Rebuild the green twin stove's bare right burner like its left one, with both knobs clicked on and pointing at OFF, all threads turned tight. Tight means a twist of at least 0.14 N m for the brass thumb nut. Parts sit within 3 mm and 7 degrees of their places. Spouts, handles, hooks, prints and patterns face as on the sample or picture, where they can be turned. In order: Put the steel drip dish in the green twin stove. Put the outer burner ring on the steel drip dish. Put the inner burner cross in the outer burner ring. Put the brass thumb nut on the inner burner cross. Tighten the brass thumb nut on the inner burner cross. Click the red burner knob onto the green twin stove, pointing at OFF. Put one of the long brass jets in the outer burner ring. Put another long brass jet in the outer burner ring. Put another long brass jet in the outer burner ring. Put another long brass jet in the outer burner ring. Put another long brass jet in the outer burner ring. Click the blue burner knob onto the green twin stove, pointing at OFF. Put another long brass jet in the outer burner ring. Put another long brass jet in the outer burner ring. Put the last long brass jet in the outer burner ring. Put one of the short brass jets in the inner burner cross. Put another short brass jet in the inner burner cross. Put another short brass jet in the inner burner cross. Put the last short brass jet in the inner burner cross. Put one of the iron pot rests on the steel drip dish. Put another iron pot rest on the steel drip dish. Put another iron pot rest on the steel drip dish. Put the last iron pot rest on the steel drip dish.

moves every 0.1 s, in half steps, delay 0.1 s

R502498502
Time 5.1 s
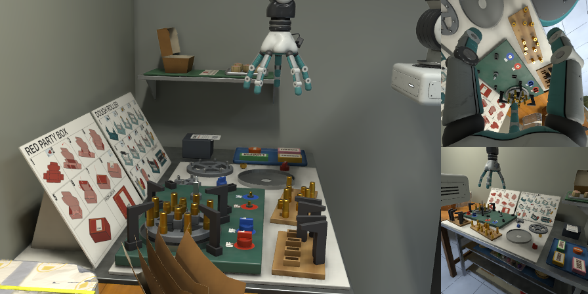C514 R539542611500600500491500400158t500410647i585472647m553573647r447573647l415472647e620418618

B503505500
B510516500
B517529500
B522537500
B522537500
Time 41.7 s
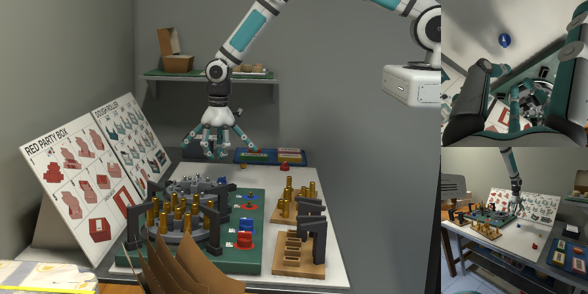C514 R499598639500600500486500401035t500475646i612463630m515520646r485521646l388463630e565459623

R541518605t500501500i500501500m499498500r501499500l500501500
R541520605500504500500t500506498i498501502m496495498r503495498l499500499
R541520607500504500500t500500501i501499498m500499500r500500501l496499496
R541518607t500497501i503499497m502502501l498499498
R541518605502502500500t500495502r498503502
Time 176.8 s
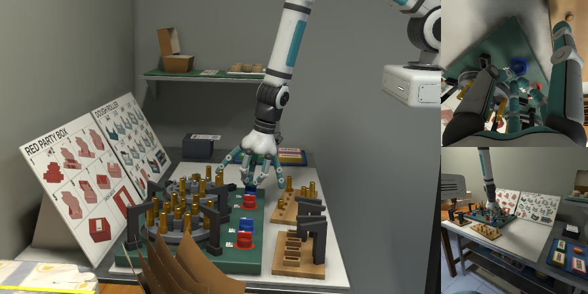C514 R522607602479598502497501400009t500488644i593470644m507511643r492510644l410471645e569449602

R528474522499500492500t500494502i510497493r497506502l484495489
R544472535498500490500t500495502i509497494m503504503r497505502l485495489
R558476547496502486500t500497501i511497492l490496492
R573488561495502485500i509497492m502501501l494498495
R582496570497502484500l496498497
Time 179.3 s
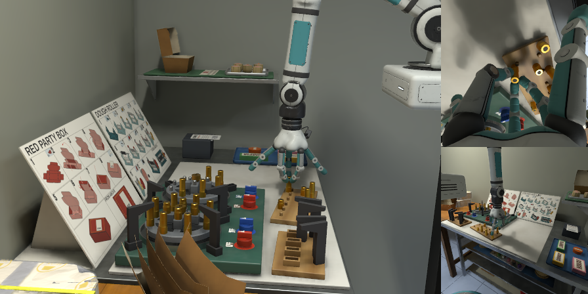C514 R552612627500600500494500400015t500485646i609465633m509513647r491512647l388463629e571449623

Rt500499500m500500499r503496500
R502500500t500503498m498496497r501498498
Rt500507496i502499498m496493496r503496496l504501503
Rt500508496i498500502r503496496l506502505
Ri495501504l506502505
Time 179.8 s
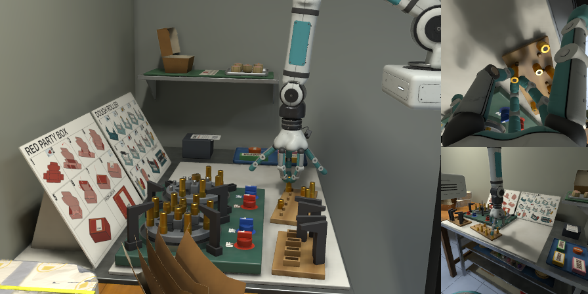C514 R552612627500600500494500400012t500485646i608465633m508511647r492511646l390464631e571449623

R502486502i494502504l506502505
R502466500i495502504l506502505
R488444498t500508496i494502504l506502504
R465430494i494502504m496494496r503495497l506502504
R440434489t500509496i496501503m495493496r504495497l506502504
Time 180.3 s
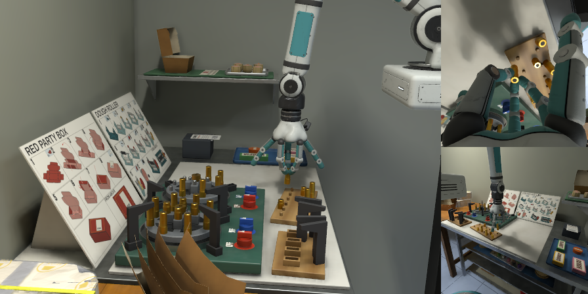C514 R550603627500600500494500400011t500486646i600467639m508511647r492511646l399467638e575444621

R419450485t500510495i496501502m495492495r504494496l507502504
R406464481l507502504
R401470479i499500500l507502504
R402470481i498501501l506502503
R404470481i496501502
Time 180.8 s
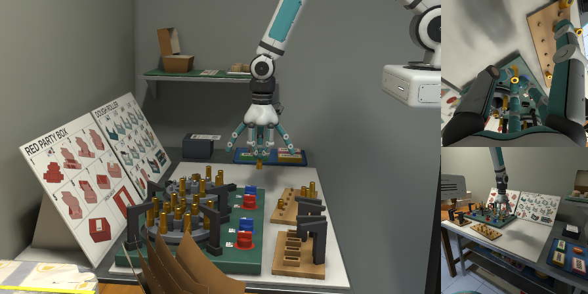C514 R527592622500600500494500400011t500486647i596469642m508511647r492511646l408470644e577440615

R402470481
R402470481
R402470481i497501501
R404470481
R404472481
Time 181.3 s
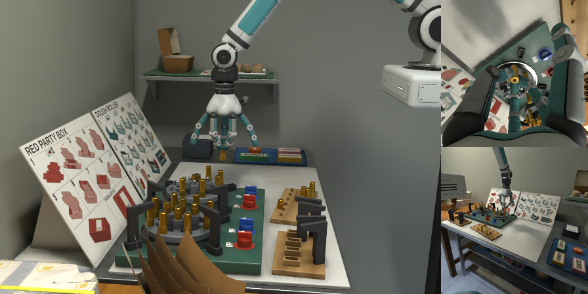C514 R500584616501600500494500400011t500486647i590470645m508511647r492511646l411471645e571447611

R406474483
R421494484
R446524490
R471548497
R490556500500500502500
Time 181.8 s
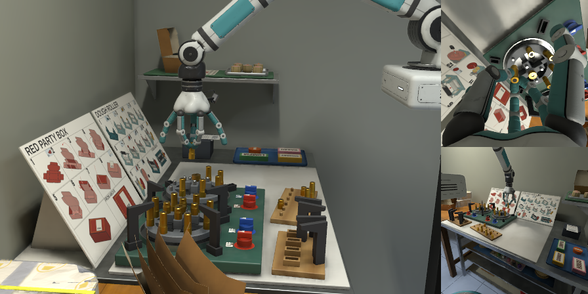C514 R479585612501600500494500400011t500486647i589471645m508511647r492511646l411471645e562460608

R500550502
R504532501
R502518502
R502512502
hold
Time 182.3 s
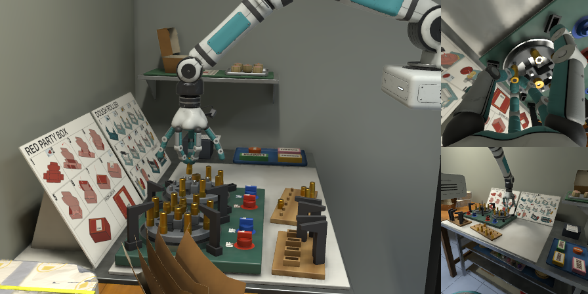C514 R478595612500600500494500400011t500486647i589471645m508511647r492511646l411471645e559468608

R502500502
hold
Rt500510494m496491495
hold
R502500502
R503504504
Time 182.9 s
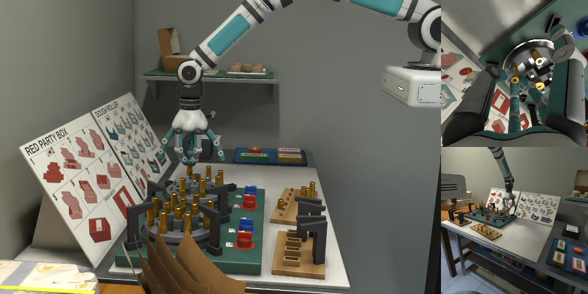C514 R478596612500600500494500400011t500486646i589471645m508511647r492511646l411471645e558469608

R505508503
R504508501
R504510501
R504510501
R502510502
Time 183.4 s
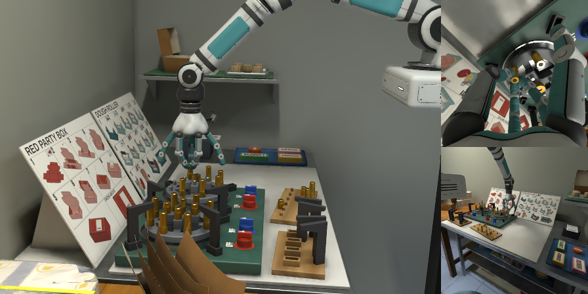C514 R479598612500600500494500400011t500486646i589471645m508511647r492511646l411471645e558470608

R502508502t500506497m498495497r502497498
R502504502t500501500m500499500r500499500
Rt500499500m500501500r500501500
Rm500501500r499501500
Rt500499499m501501499
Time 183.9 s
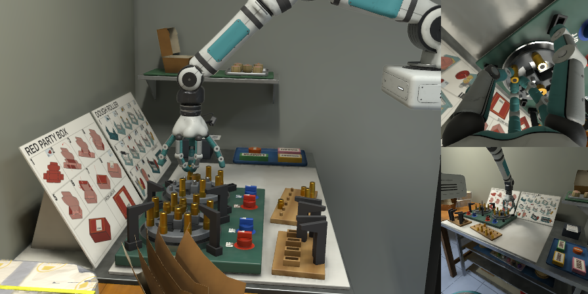C514 R479600612500600500494500400014t500485647i589471645m508512647r492512647l411471645e557472608

R502498502r499501500
Rt500496500m503503500r498503500
Rm502502500
Rt500498500i503499499m502502500l497499499
R502486502i512496493l488496493
R504464501i516495491l487496492
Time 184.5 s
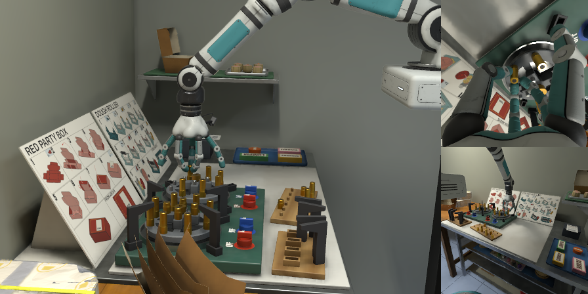C514 R479600612500600500494500400021t500481646i590470645m511515647r490514646l410471645e557472608

R518446499t500499500i515495490m501501500r499501500l487496492
R546440495i512496491l489497492
R573452490i505499496r499501500l491497493
R595482487l492497494
R605506485i504499496
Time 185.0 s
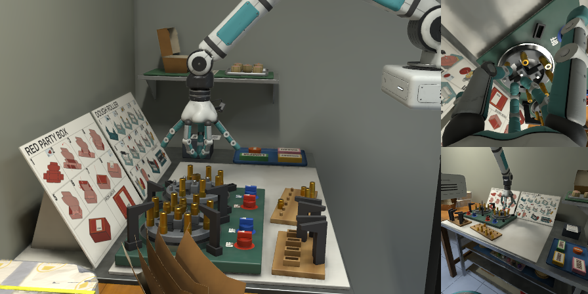C514 R487588611499600500494500400023t500480646i608465633m512516646r489516646l393465634e564457608

R609516485
R609516485i503499497l499500499
R611514484
R609514485i502499498
R609514485i504499496
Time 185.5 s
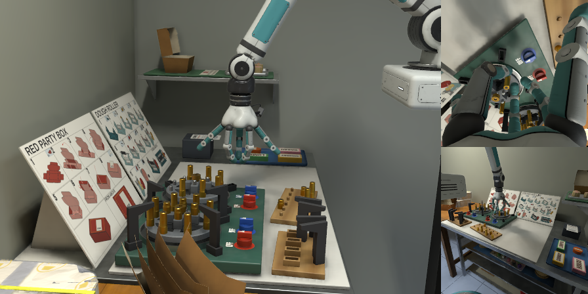C514 R516592606499600500494500400023t500480646i610464632m512516647r488516646l388463629e573444606

R609514485
R609514485
R609516485
R609516485
R599520486
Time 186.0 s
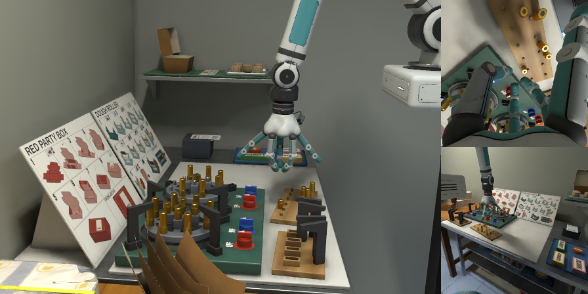C514 R545596602499600500494500400024t500480646i610464631m512516647r488516646l387463629e579437603

R573528490
R546534495
R522530499
R506520501
R500514502
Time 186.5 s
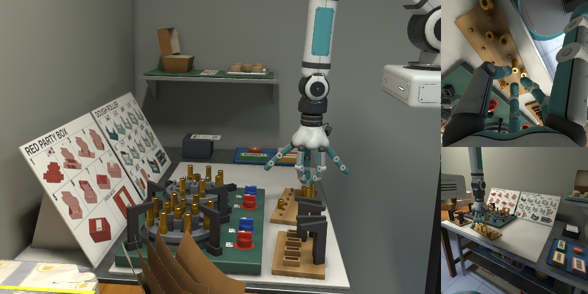C514 R562604599500600500494500400024t500480646i611464631m512516647r488516646l387463629e576440600

R502508502
hold
hold
R500498502
hold
